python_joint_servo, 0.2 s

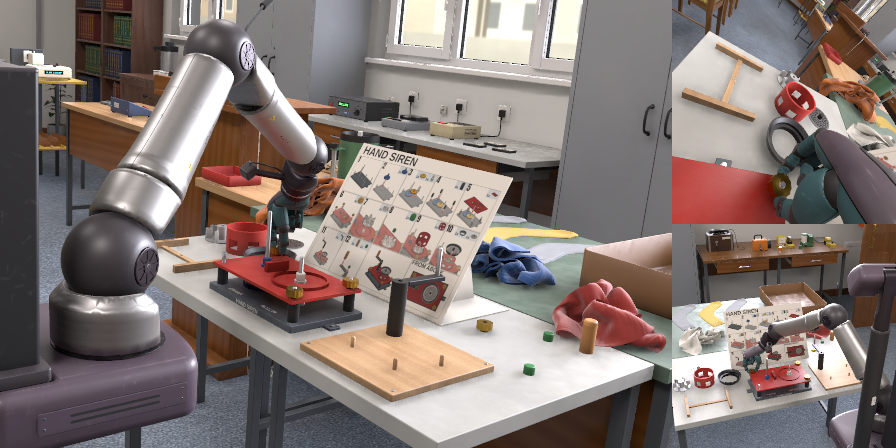R joints -30 44 -3 76 43 39 -70, 570 371 60, -1 0 -100, 36 93 0, 9, tips 8 30 123, 16 63 125, 6 44 66, -9 40 59, -21 40 53. Torso joints 591. Base. Camera -333 -917 489, 61 75 -23, 78 -62 8
arm.servo_j([-0.521, 0.775, -0.050, 1.321, 0.757, 0.673, -1.228])
arm.gripper.move(0.009)
arm.move_thumb(0.008, 0.030, 0.123)
arm.move_index(0.016, 0.063, 0.125)
arm.move_middle(0.006, 0.044, 0.066)
arm.move_ring(-0.009, 0.040, 0.059)
arm.move_little(-0.021, 0.040, 0.053)
torso.move(0.591)
base.move(0.000, 0.000, 0.000)

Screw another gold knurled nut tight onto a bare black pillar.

arm.servo_j([-0.614, 0.735, -0.140, 1.394, 0.751, 0.542, -1.022])
arm.gripper.move(0.000)
arm.move_thumb(0.025, 0.076, 0.097)
arm.move_index(0.025, 0.019, 0.097)
arm.move_middle(0.006, 0.044, 0.064)
arm.move_ring(-0.009, 0.041, 0.057)
arm.move_little(-0.021, 0.040, 0.052)
